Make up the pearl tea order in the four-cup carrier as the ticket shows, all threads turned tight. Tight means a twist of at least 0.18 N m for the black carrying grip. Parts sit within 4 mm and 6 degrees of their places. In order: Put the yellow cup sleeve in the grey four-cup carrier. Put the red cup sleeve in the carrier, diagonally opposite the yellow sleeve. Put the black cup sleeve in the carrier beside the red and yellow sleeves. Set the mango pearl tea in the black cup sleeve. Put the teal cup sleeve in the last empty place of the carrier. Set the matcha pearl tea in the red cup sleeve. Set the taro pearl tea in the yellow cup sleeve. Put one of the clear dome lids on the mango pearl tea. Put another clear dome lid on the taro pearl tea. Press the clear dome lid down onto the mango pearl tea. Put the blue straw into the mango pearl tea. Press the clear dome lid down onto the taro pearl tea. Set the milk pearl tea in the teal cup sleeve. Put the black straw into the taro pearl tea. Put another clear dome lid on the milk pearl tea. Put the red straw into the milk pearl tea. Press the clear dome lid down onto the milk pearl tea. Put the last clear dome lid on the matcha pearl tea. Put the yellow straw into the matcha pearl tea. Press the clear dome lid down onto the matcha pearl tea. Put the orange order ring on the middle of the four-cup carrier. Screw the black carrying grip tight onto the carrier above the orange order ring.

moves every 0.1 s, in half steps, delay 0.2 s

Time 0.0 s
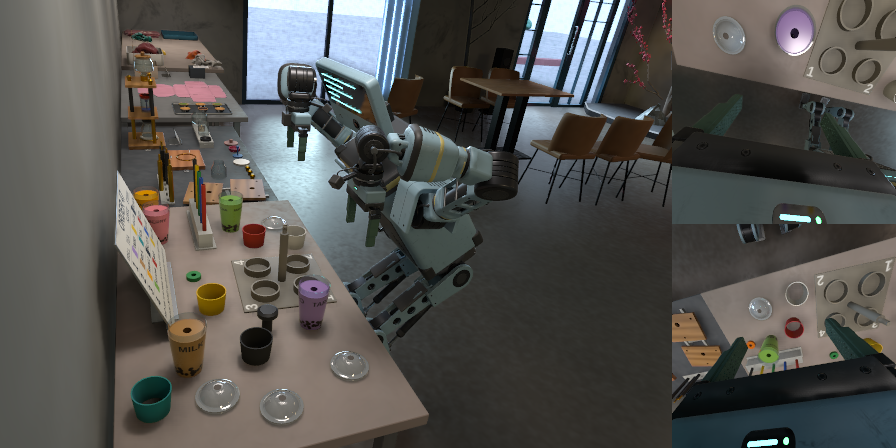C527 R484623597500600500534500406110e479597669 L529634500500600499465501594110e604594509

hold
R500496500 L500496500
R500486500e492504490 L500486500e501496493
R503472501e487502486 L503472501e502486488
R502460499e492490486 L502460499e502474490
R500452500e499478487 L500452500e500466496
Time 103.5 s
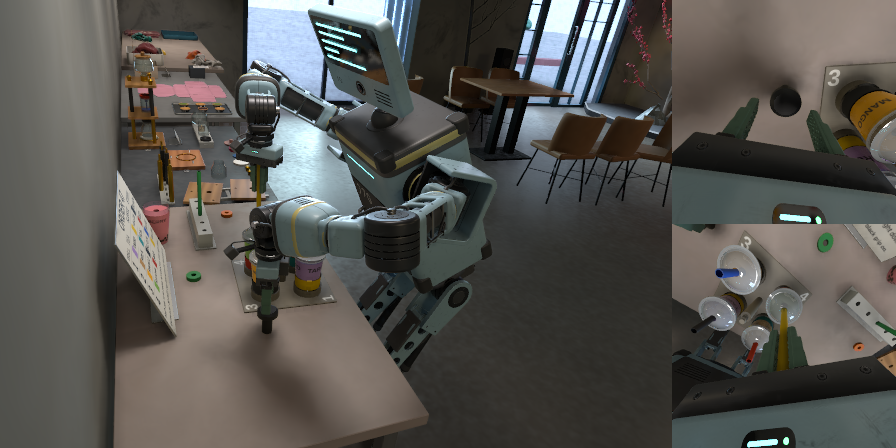C527 R464634543501600501406501534012e454577620 L478674479500600500497500600068e535600432

hold
R500514500
R500530500
R498540501
R498548501
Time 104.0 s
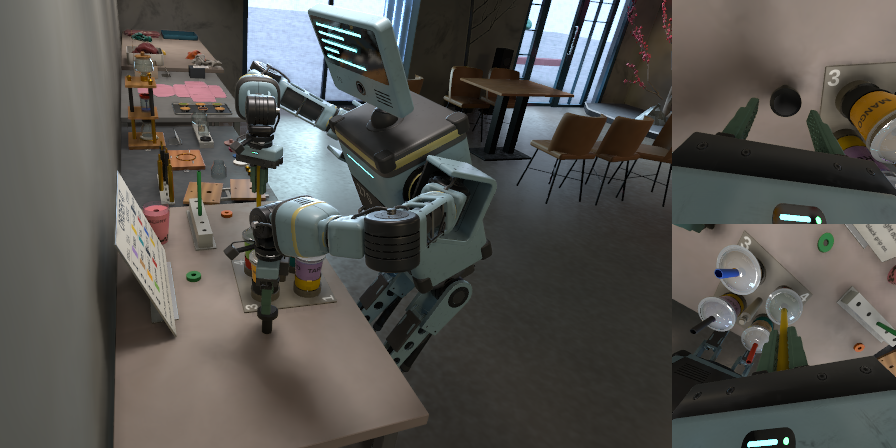C527 R464636543501600501406501534012e453578620 L478674479500600500496500600068e535600432

R500568500e490524498
R500586500
R500578500
R500558500
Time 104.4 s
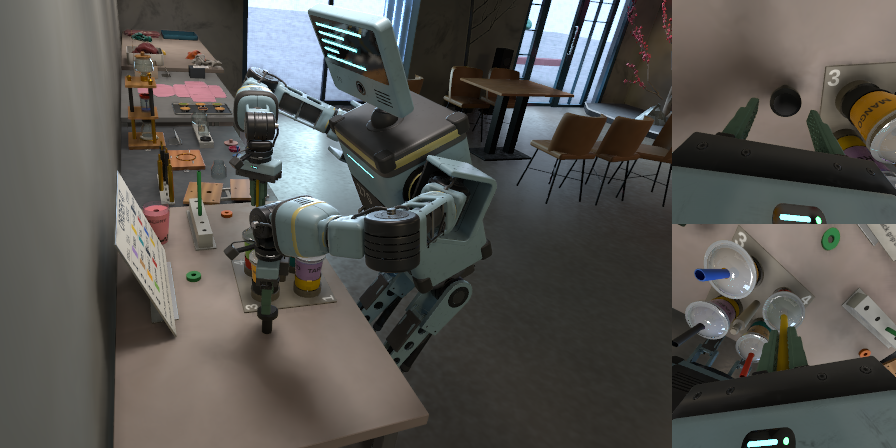C527 R464648543501600501406501534012e451584618 L478674479500600500496500600068e535599432

R500534500
R500518500500500500512
R500508500
hold
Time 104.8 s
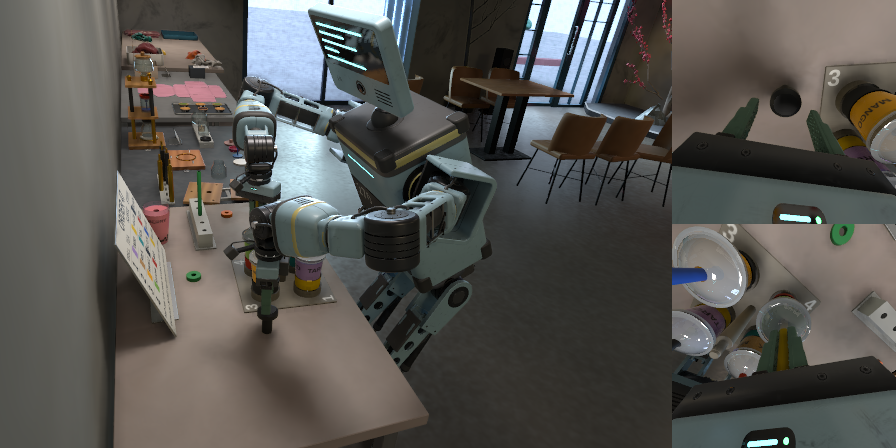C527 R464660543501600501406501534015e450588618 L478674479500600500497500600068e535599432

hold
hold
hold
hold
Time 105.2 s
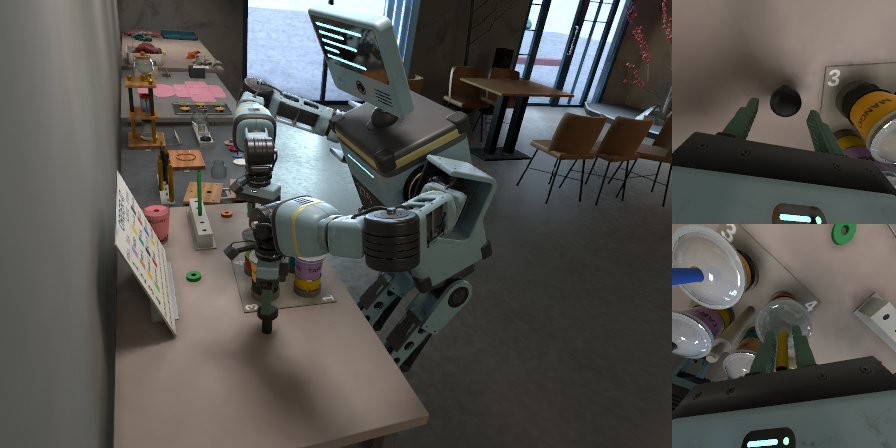C527 R464660543501600501406501534024e450589618 L478674479500600500497500600068e535599432

hold
hold
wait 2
R500476500
R500450500
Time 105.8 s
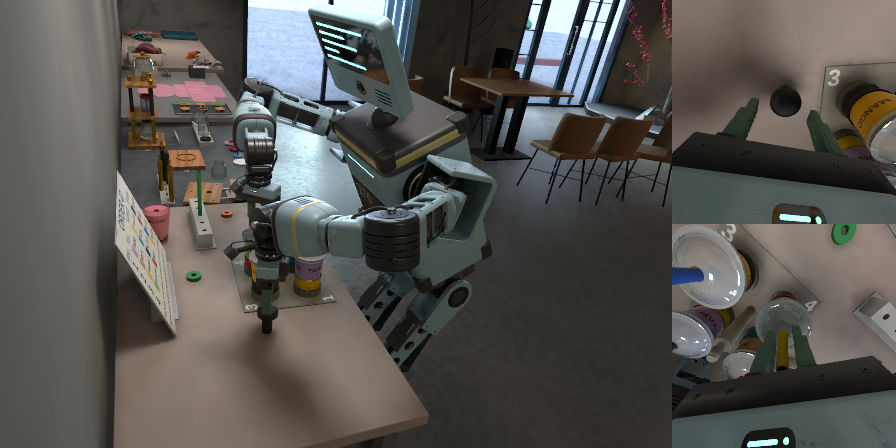C527 R464660543501600501406501534024e450589618 L478674479500600500497500600068e535599432

R500422500
R499408507e516452517
R483426537
R467460572500500500534
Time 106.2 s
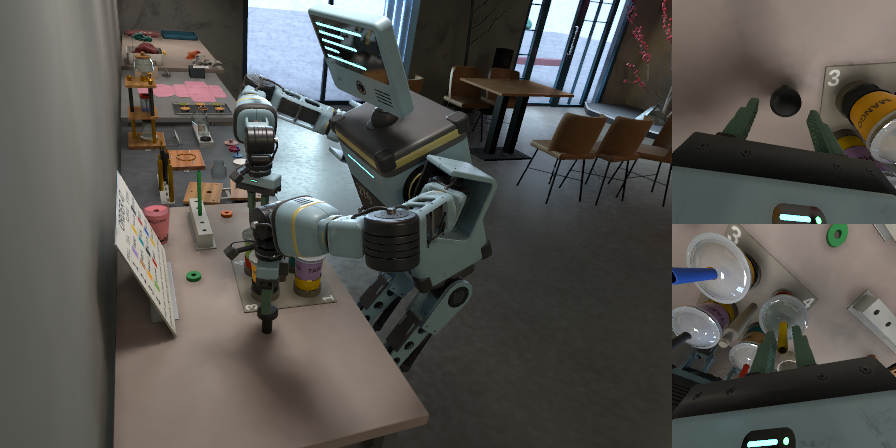C527 R464645544501600501406501534024e452581620 L478675479500600500497500600068e535600432

R459496593
R457524598
R456538597500500500500e511532598
R457540594e518530594
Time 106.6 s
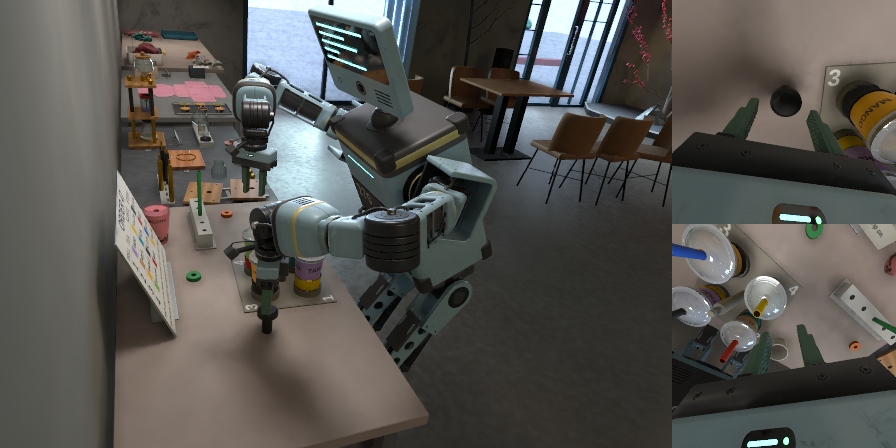C527 R456642562501600500406501534057e453583639 L478674479500600500497500600068e535600432

R458540596e523534592
R460542595e528536588
R457540594
R457540594
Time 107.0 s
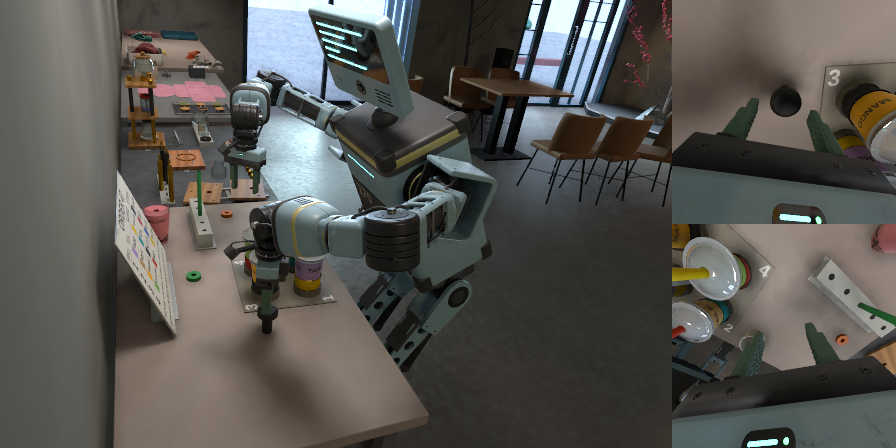C527 R447650580501600500406501534058e458590659 L478675479500600500496500600068e535600432

R458540596501500502500
R458540596
R457542594e544526558
R456546592500500500500
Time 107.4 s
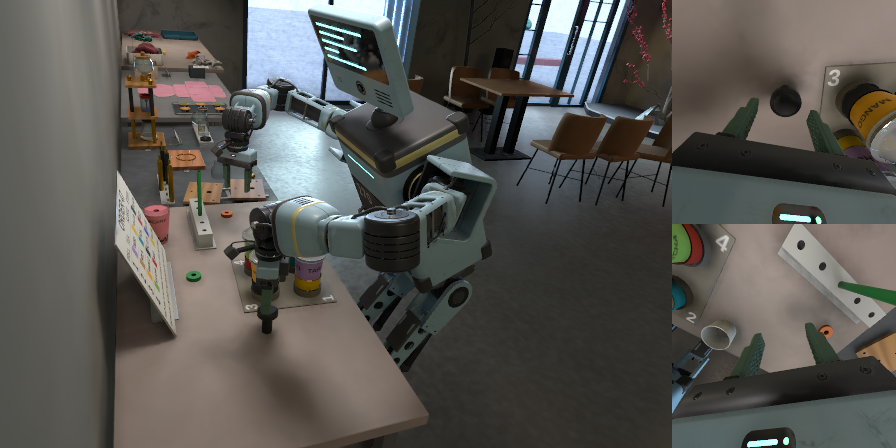C527 R438658601501600500406501534058e467599675 L478674479500600500496500600068e535600432

R459554584
R465568577
R474582561
R481588543
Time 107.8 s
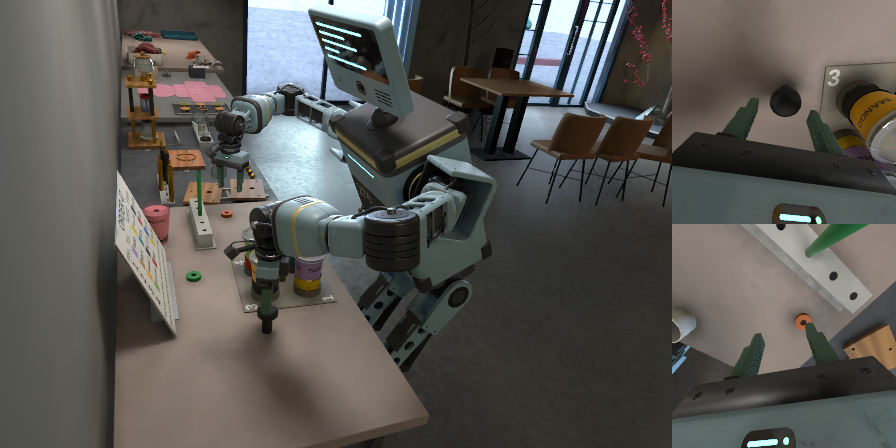C527 R429672622501600500406501534058e474605683 L478674479500600500496500600068e535600432

R488576522499500503500
R494554507
R500526500
hold
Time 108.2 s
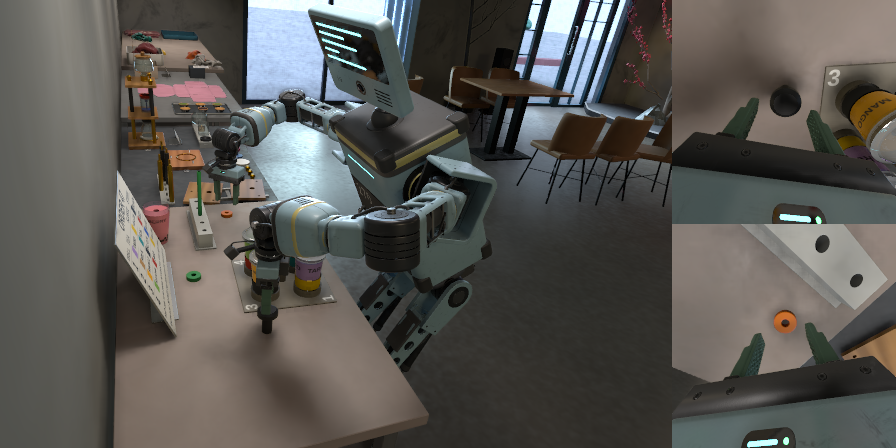C527 R426686628500600500406500534058e475609684 L478674479500600500496500600068e535600432

hold
hold
hold
R501520502
R502538504502502499500e493502494
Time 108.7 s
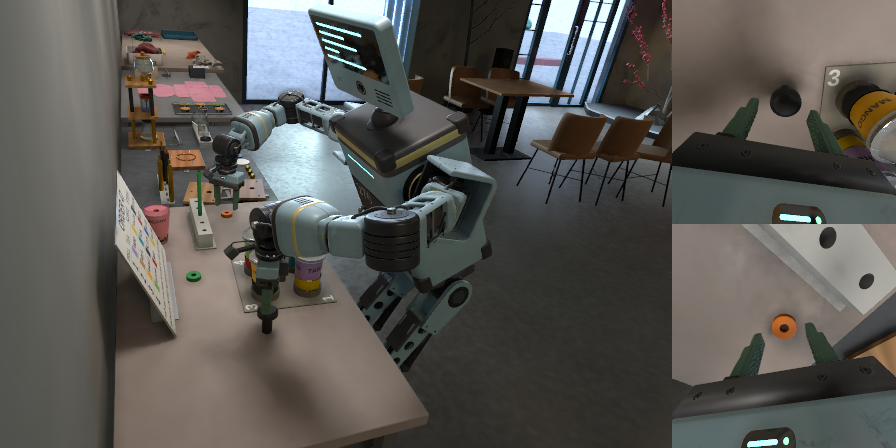C527 R426688628500600500406500534058e475610684 L478674479500600500496500600068e535599432

R502540504e490500491
R498528501
R500516500
hold
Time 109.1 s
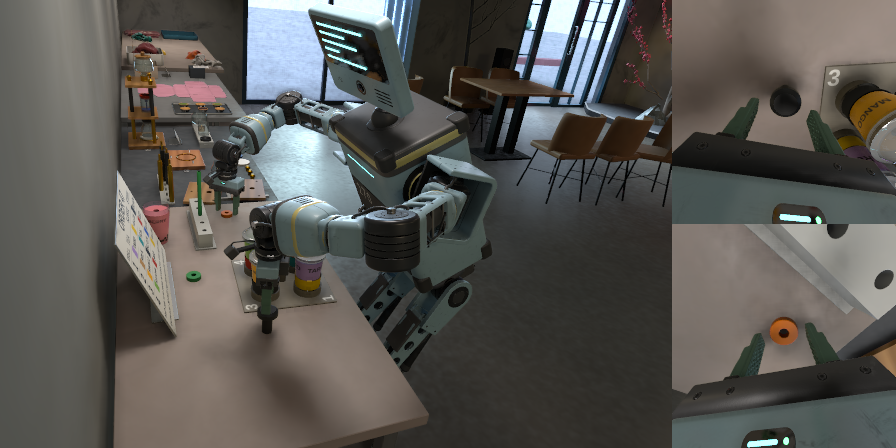C527 R426695629500600501406500534058e473610682 L478675479500600500497500600068e535600432

hold
R500500500500500500477
hold
hold
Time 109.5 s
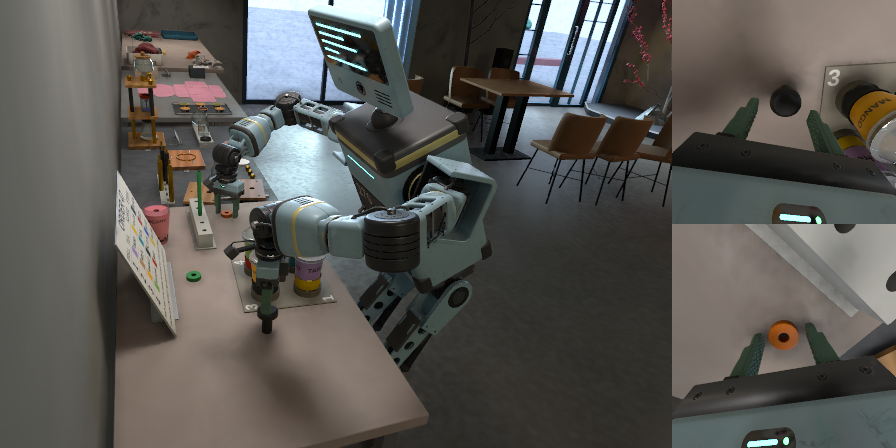C527 R426696629500600501406500534056e473610682 L478674479500600500497500600068e535600432

hold
hold
hold
R501478497
R508456492
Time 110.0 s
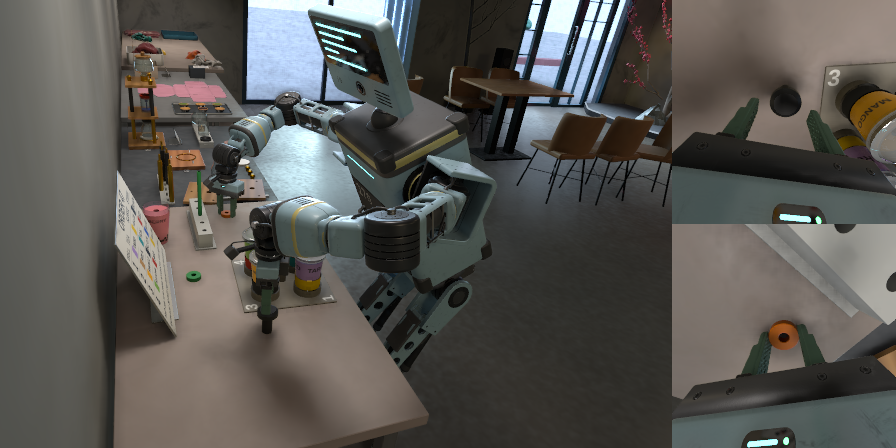C527 R426696629500600501406500534037e473610682 L478674479500600500496500600068e535600432

R527442471
R546440450
R558444437
R563450428
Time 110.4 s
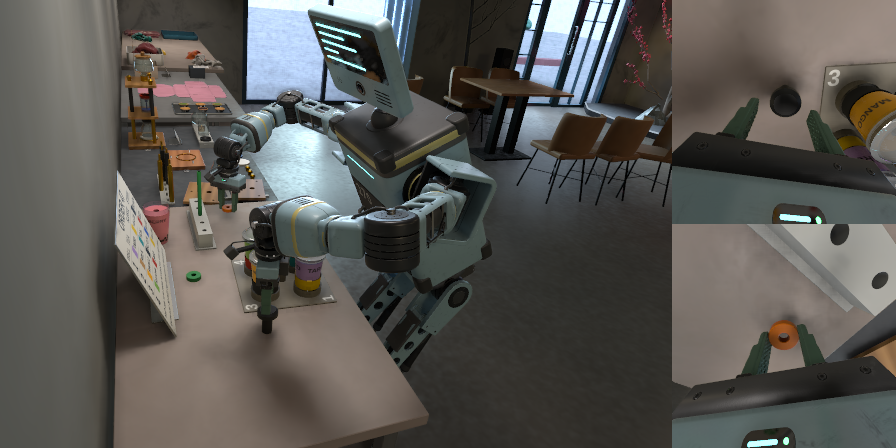C527 R430687624500600500406500535037e474608684 L478674479500600500496500600068e535600432

R564456425e473476472
R563458422
R560460421
R560460421
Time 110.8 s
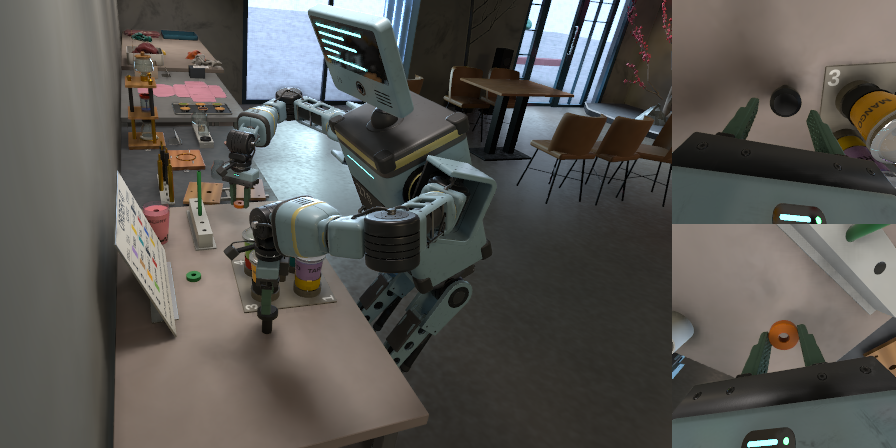C527 R443676609500600501406500535037e469604678 L478675479500600500496500600068e535600432

R557460420
R554458417
R551458416e459462417
R551458416e464456413
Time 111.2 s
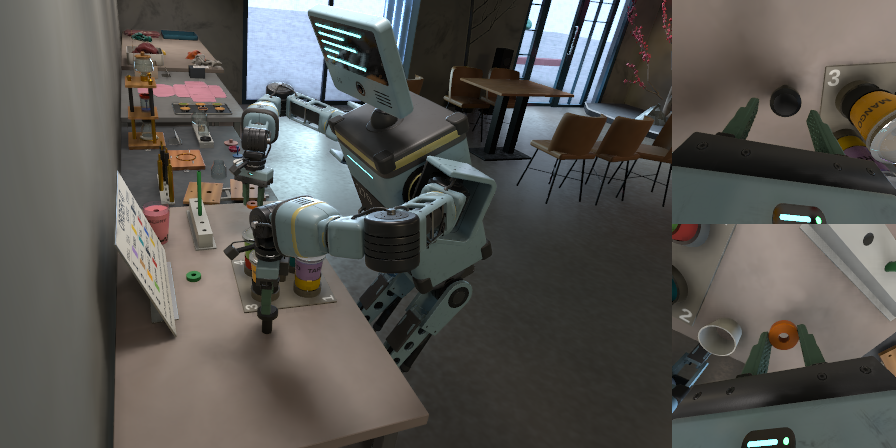C527 R456667591500600500406500535037e460598665 L478674479500600500496500600068e535600432

R550460412
R547460411
R543460412
R543458410e490464398
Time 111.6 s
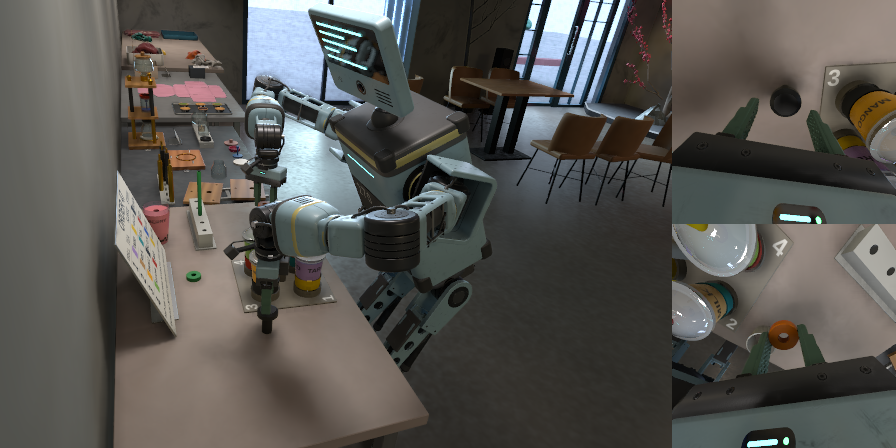C527 R467658572500600500406500535037e452590645 L478674479500600500497500600068e535599432

R540458409e499462394
R539460408
R537462407
R531470413
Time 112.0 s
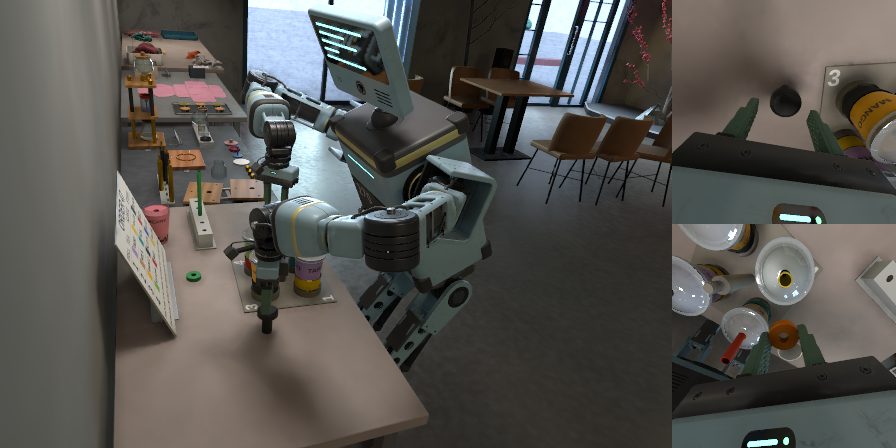C527 R476649553500600501406500535037e451582622 L478674479500600500496500600068e535599432

R524484433
R516498456
R507502480
hold
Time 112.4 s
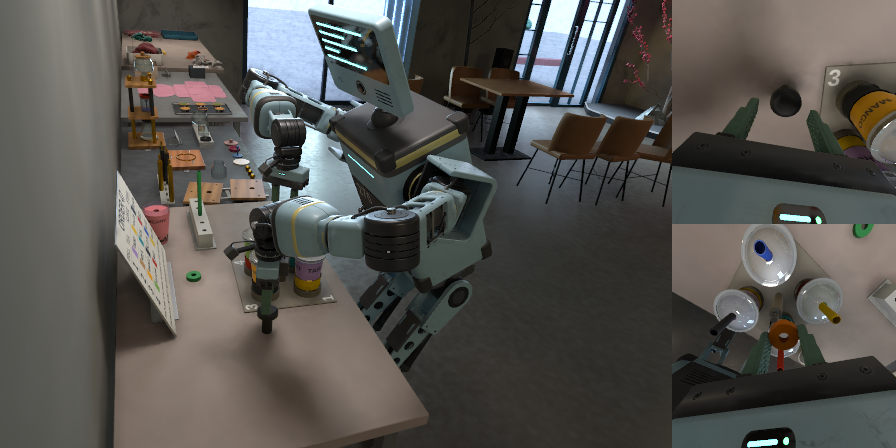C527 R483644535500600501406500535037e454580607 L478675479500600500496500600068e535599432

R500500500
hold
R500502500 L500504500
R499508498 L501524502
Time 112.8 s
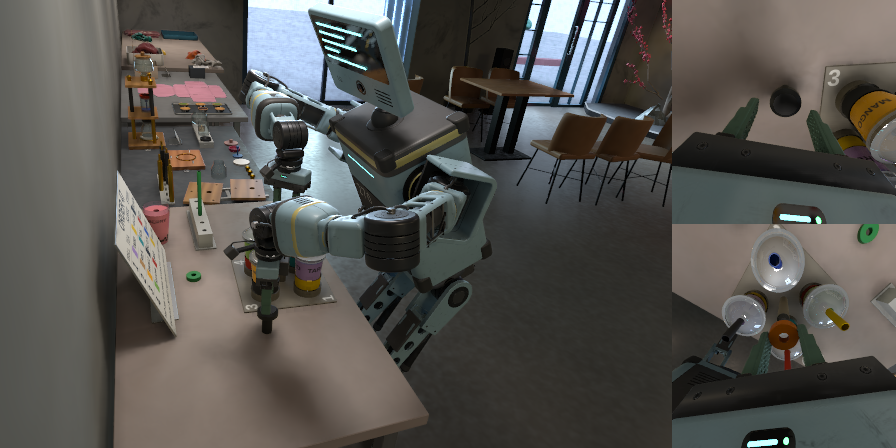C527 R483645535500600500406500535037e454580606 L478674479500600500497500600068e535599432

R499516498 L502544506500498500500
R499518498 L502550504
R500518500 L501544502500500500476
R500520500 L500526500
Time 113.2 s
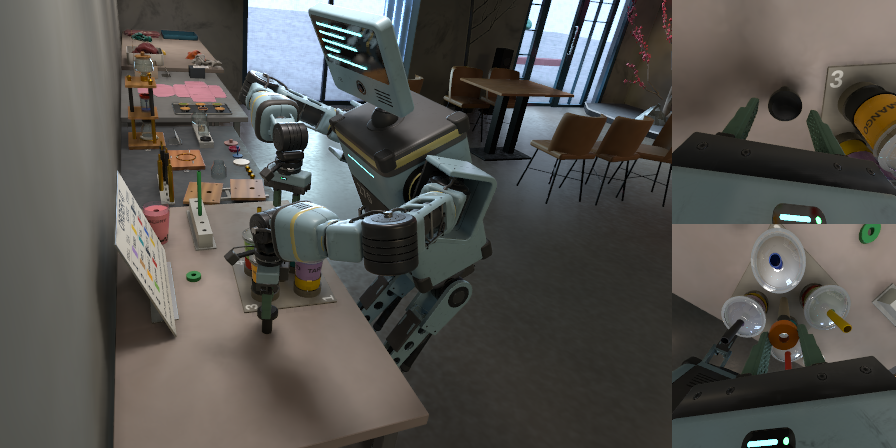C527 R483647534500600500406500535037e453582605 L479681480500600500496500600068e534603432

R500522500e499502498
R498530501
R500536500
R498532501 L500502500500500500495
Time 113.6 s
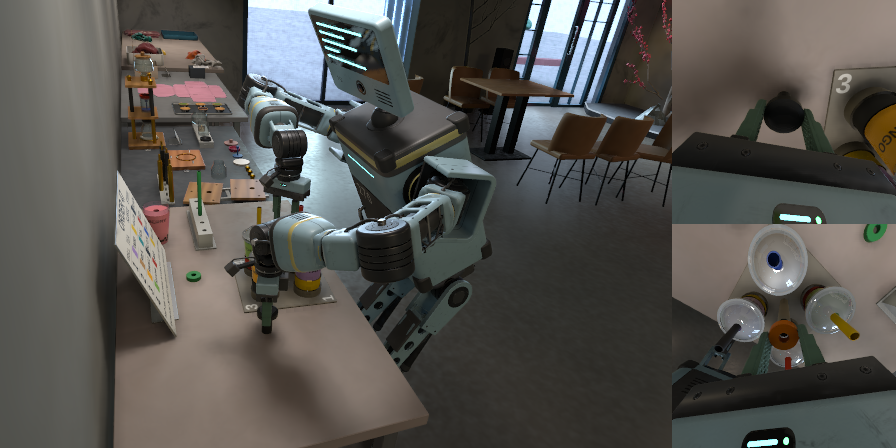C527 R483652534500600500406500535037e453583605 L479685480500600500496500600049e533605432

R498518501500500500514
hold
R500502500
hold
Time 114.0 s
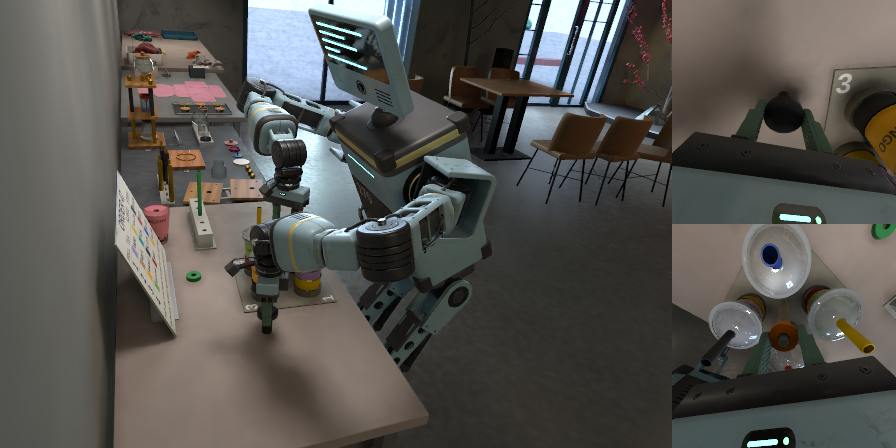C527 R483657534501600500406500535044e452586604 L479685480500600500496500600049e534605432

hold
hold
R500480500 L500482500
R498458501 L501458502
R492432508 L504430509500496500500e510460498
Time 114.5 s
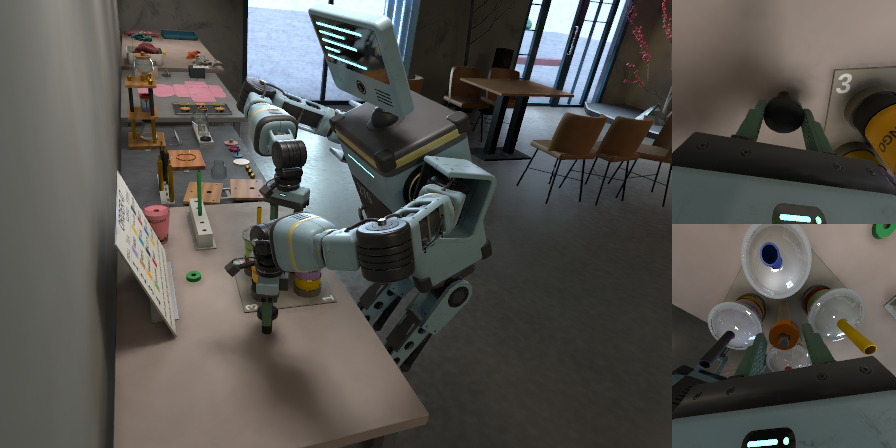C527 R483657534501600500406500535051e452585604 L479685480500600500496500600049e534605432

R484422520500500500534 L508414518500494500500e509452501
R464434539 L515410531500488500500e504454505
R444458558 L520414543499482498500e498456512
R434488571 L522422558499478498500e488454518
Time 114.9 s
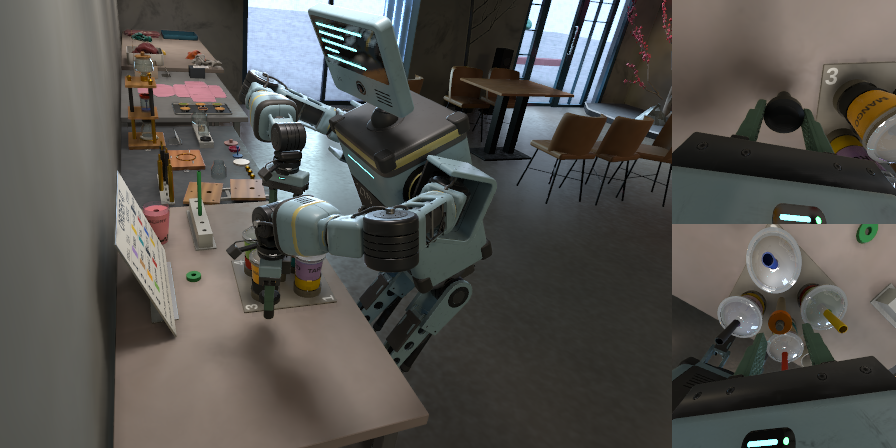C527 R480642537500600500406500535059e453579612 L480670482500600500493500600049e536596432

R431508574 L522428569500476500500
R431520574 L521436576502472499500
R433524572 L516440580502470499500
R434526569e505526578 L511444582499470498500
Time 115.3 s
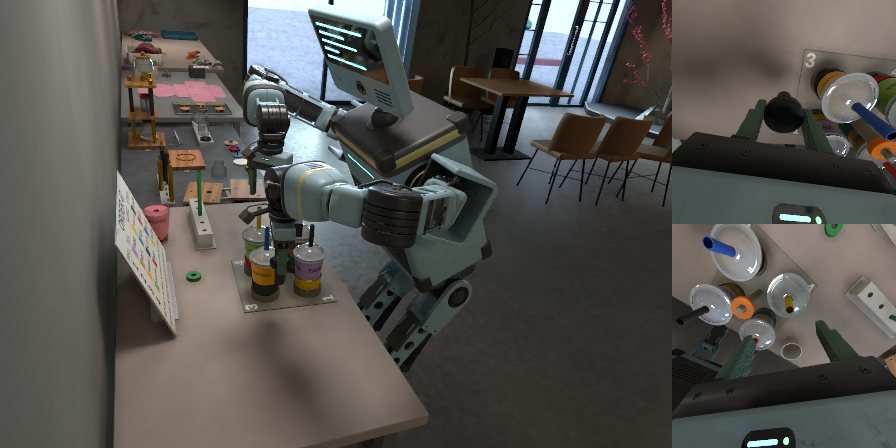C527 R464641554500600500406501535085e452583631 L485651498500600500473500596049e532586437

R432526570e509524574 L505442585499468498500
R434524569e512524569 L497444586500468500500e461448562
R440522564501500502500e513522562 L492446584502468499500e463450567
R454516550 L484454585502470499500e464456569
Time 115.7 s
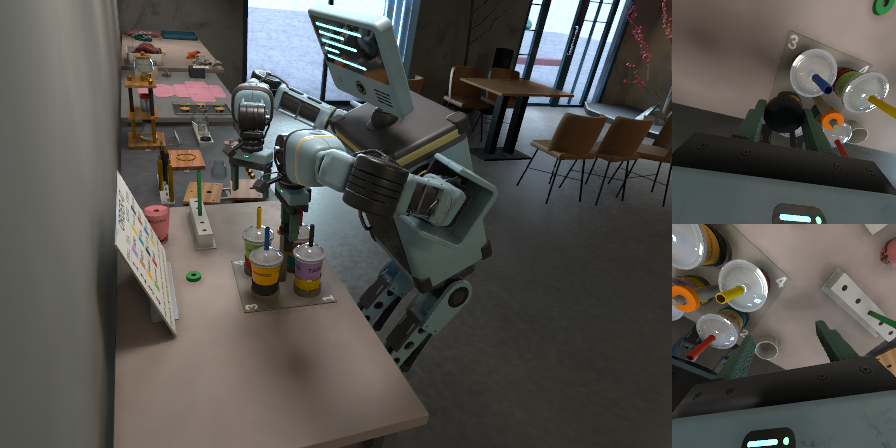C527 R452646568501600500406500535085e453589647 L487641513500600499454501589049e523576449

R470512532 L481466579500472500500
R485506515 L484488559500478500500
L488506533501482502500
L495510513501464502500
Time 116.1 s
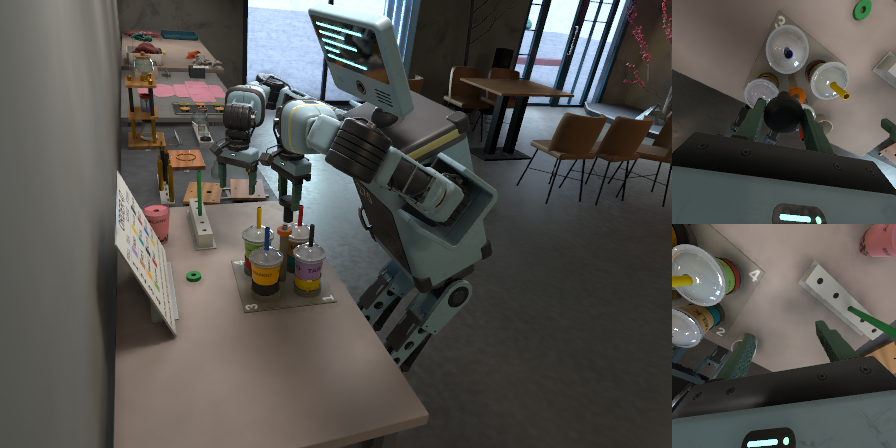C527 R443649577500600500406500535085e455591654 L483632531500600499436501576049e516569463

L499504503500440500500
R500500500 L500500500500426500500e512476508
L500500500500430500500
L500500500500456500500
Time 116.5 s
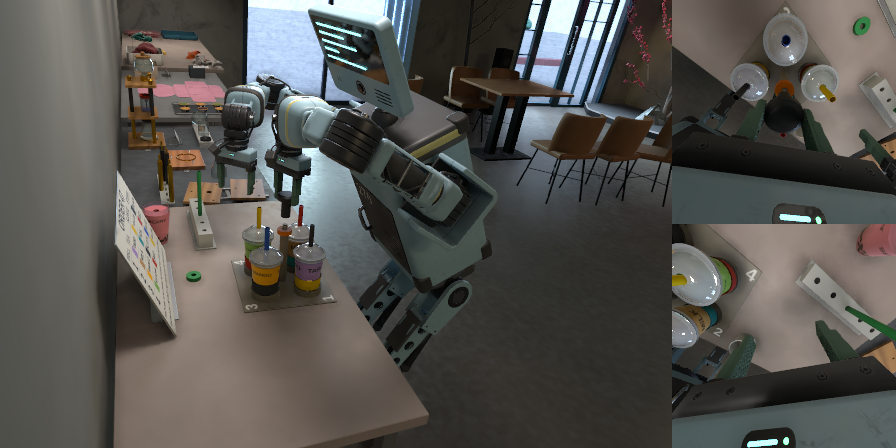C527 R443649577500600500406500535085e455591654 L482633534500600500414500551049e516566466

hold
L499500498500498500500
hold
hold
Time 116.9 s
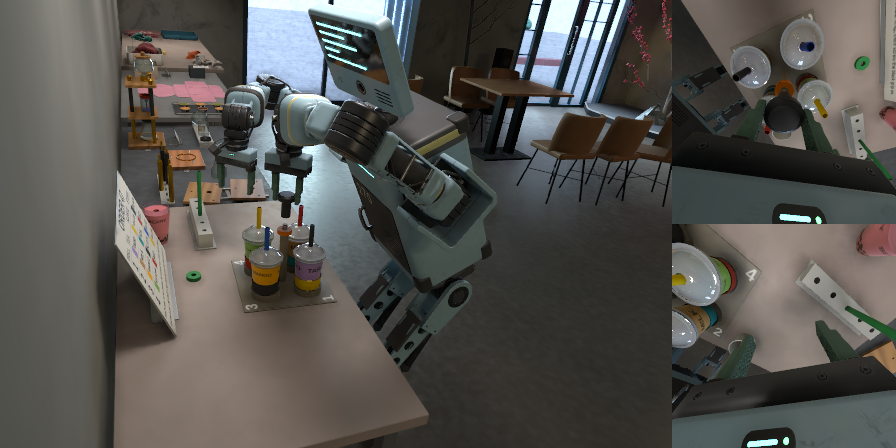C527 R442649577500600500406500535085e455591654 L482633534500600500404500526049e517564467

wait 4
L500510500
L500520500
L501524502
L501522502
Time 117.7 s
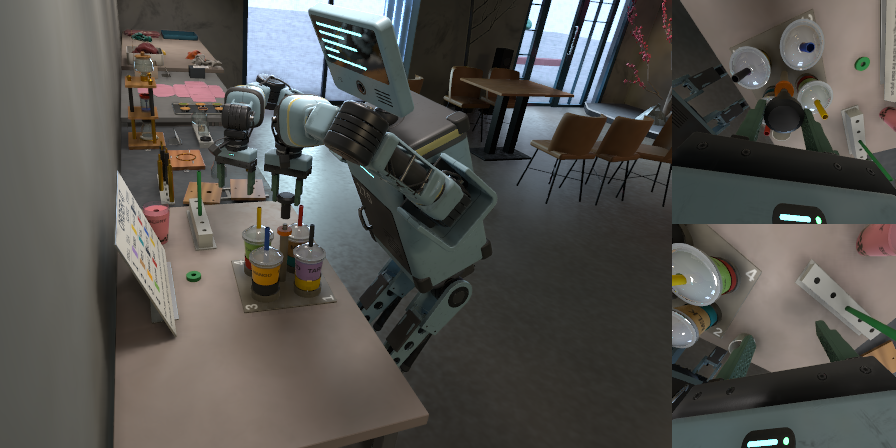C527 R443649577500600500406499535085e455591654 L482636534500600500404500526049e516565467

L500520500
L500520500e497502503
L500520500
L500516500
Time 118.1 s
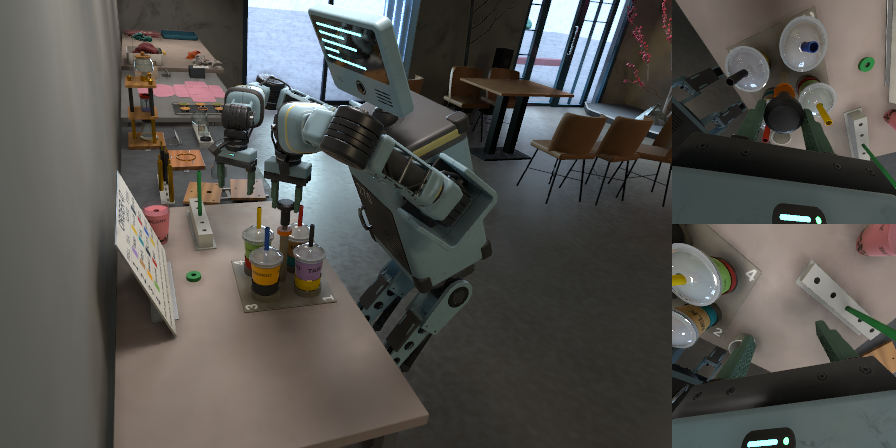C527 R442649577500600500406500535085e455591654 L482641534500600500404500527049e515566467

L500508500
hold
hold
L499506498500530500507
L499506498500564500500
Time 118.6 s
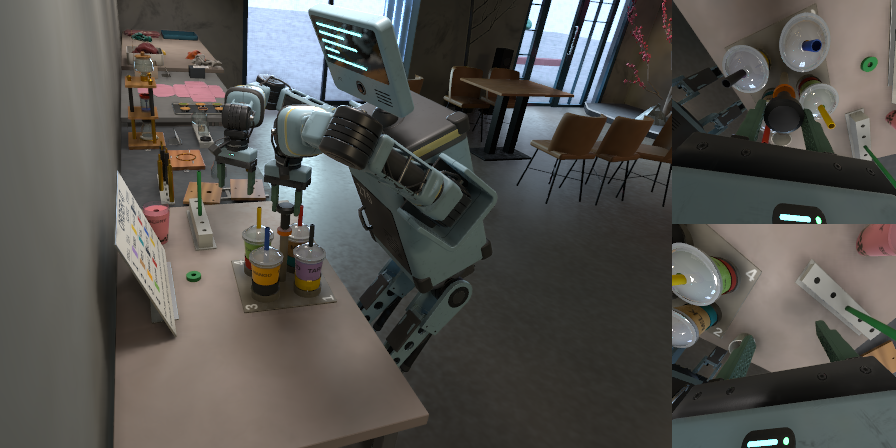C527 R443649577500600500406499535085e455592654 L482642534500600500404500527049e515567467

L499506498500590500500e488528488
L499506498500602500500
L499506498501610502500
L499506498503610501500e490534487
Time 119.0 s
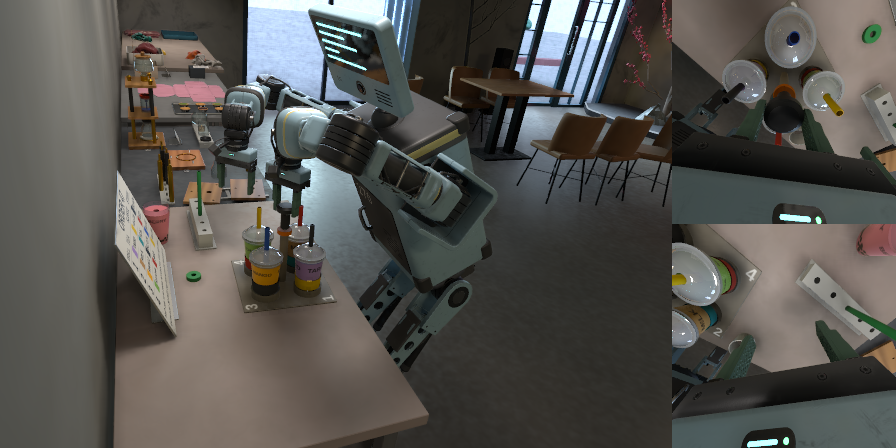C527 R443649577500600500406499535085e455591654 L482642534500600500435500576049e512572465

L499506498500610500500
L499504498500610500500
L499504498500612500500e492528490
L501504497500610500500
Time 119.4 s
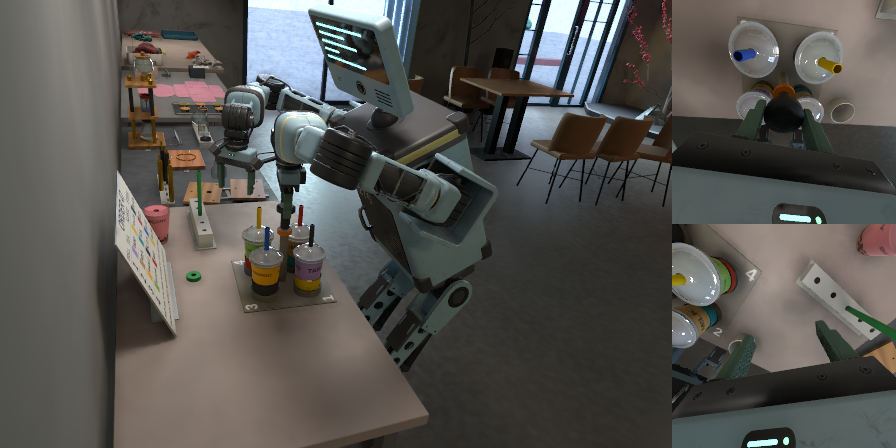C527 R443649577500600500406499535085e455592654 L482642534500600500501500600049e510579463

L499504498500610500500
L498504496500610500500e492530492
L498504496501612502500
L498504496501610502500e495526493
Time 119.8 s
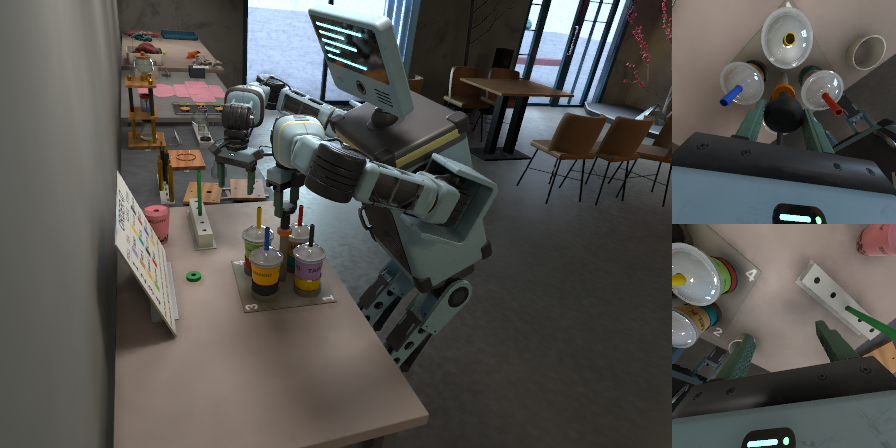C527 R443649577500600500406499535085e455592654 L482642534500600500573500568049e508585462

L498504496500610500500
L498504496500610500500e495520498
L498504496501610502500
L498504496501610502500
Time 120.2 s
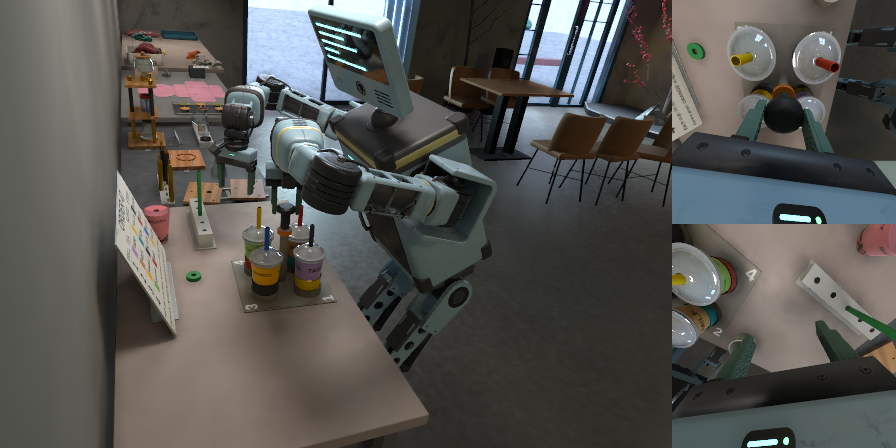C527 R443649577500600500406499535085e455592654 L482642534500600500599500484049e507590461

L498504496501610502500e497520497
L498504496501610502500
L498504496501612502500
L498504496501610502500e497522497
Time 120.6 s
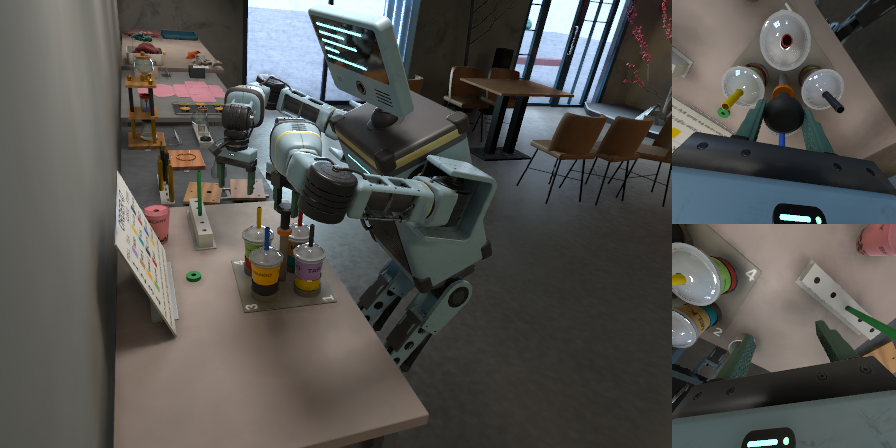C527 R443649577500600500406499535085e455591654 L482642534500600500565500424049e506594461

L498504496501610502500
L498504496501610502500e497520499
L498504496501612502500
L498504496501608502500e498514501
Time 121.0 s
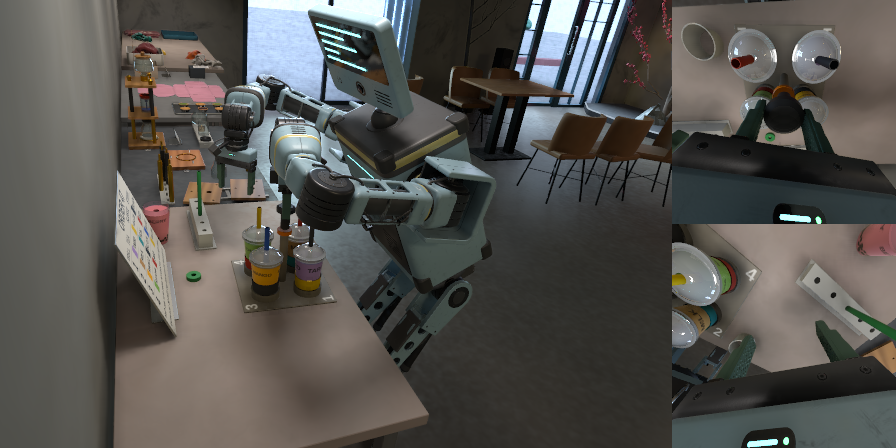C527 R443649577500600500406499535085e455592654 L482642534500600500479500402049e505598461

L498504496500596500500
L498502496500580500500
L498502496500548500500
hold
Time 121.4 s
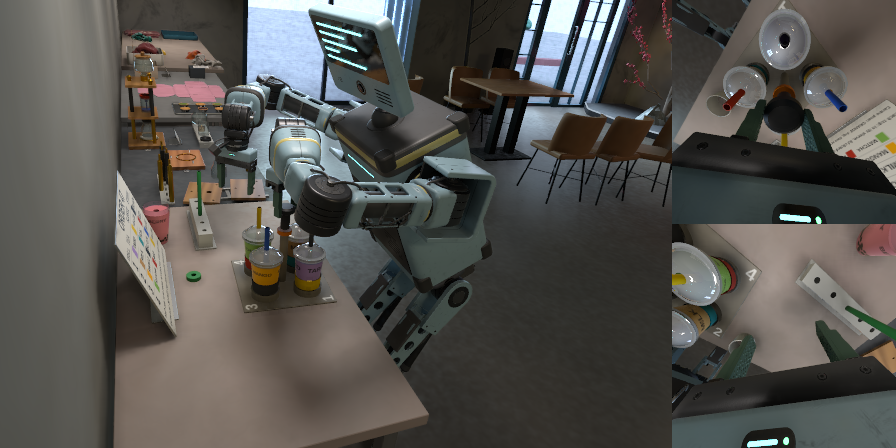C527 R443649577500600500406500535085e455591654 L482642534500600500421500439049e505601462

hold
hold
L499502498500500500510
L501500497500496500500
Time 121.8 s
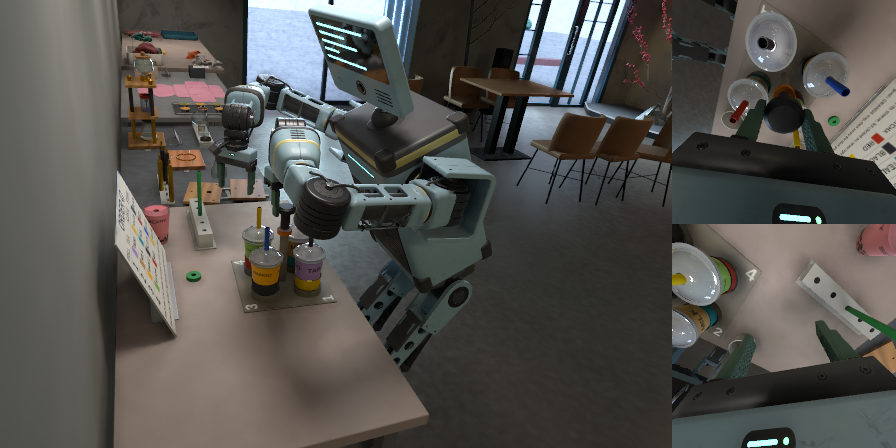C527 R443649577500600500406499535085e455591654 L482642534500600500417500445049e504602462

L502500499500470500500
L501498502500440500500e502488499
L501500502499416498500
L500500500499402498500
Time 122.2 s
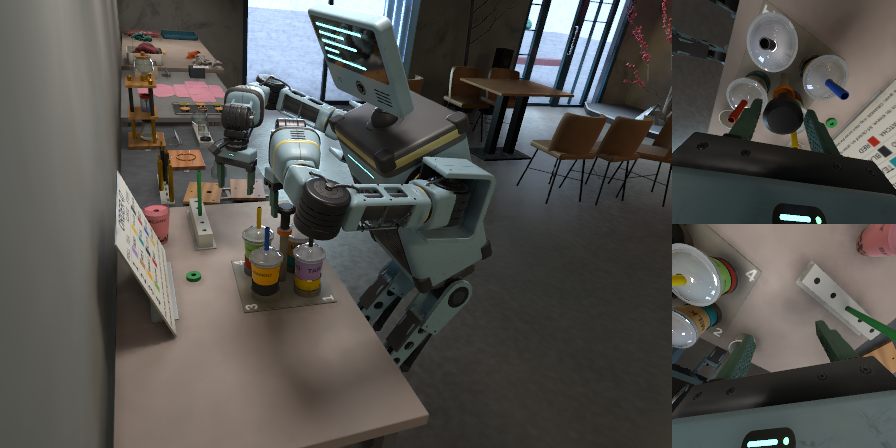C527 R442649577500600500406499535085e455592654 L483642534500600500431500428059e505601461

L499500498500394500500e506478498
L499500498500394500500
L500500500499394498500
L501500502499394498500
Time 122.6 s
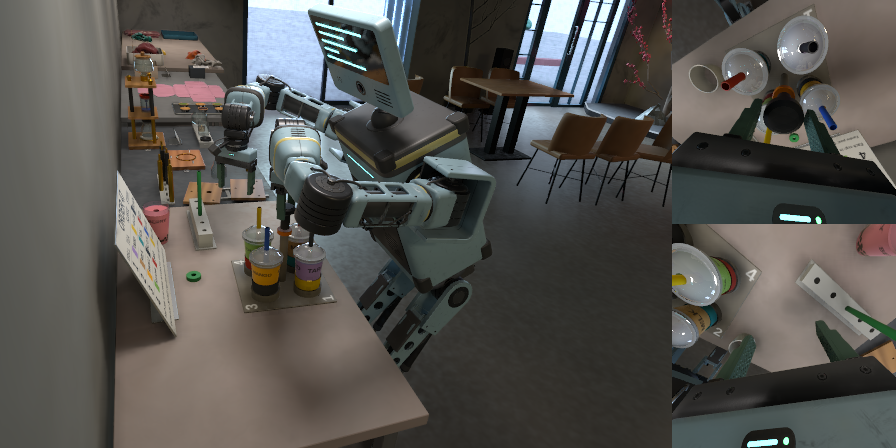C527 R442649577500600500406499535085e455592654 L482642534500600500490500401059e506597461

L500500500500394500500e504480500
L500500500500394500500
L500500500499394498500e504476500
L500498500499394498500
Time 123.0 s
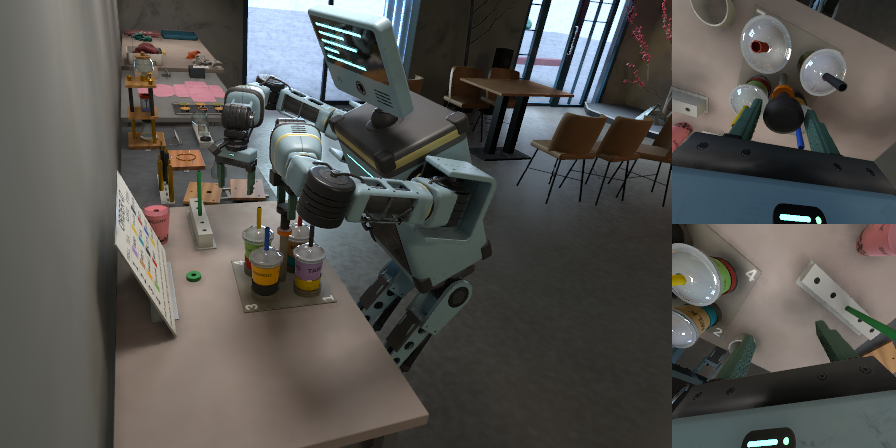C527 R442649577500600500406500535085e455592654 L483643534500600500564500423059e506593461

L500500500499392498500
L500502500499394498500e505480502
L500500500500394500500
L500498500500394500500
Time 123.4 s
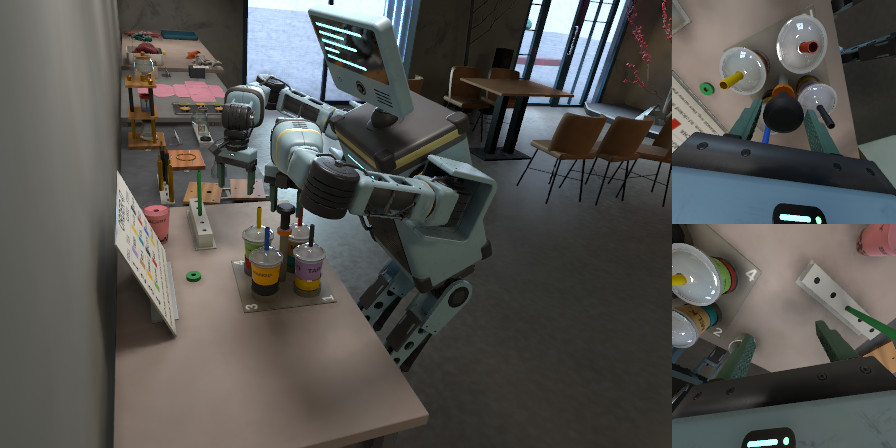C527 R442649577500600500406500535085e455592654 L483643534500600500600500491059e507589461

L500498500500394500500e508472503
L500500500499394498500
L500500500499396498500
L500502500499394498500e507476506
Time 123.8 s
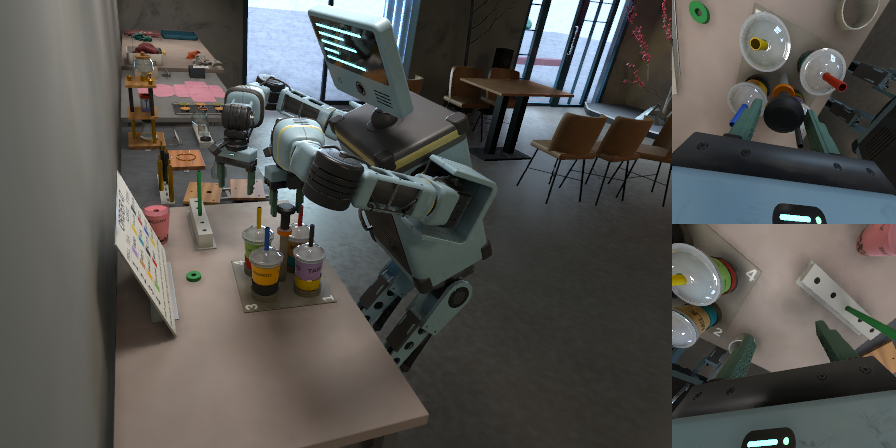C527 R442649577499600500406499535085e455591654 L482642534500600500570500572059e509583462

L500500500500394500500
L500500500500394500500
L500500500499392498500e510470509
L500500500499394498500
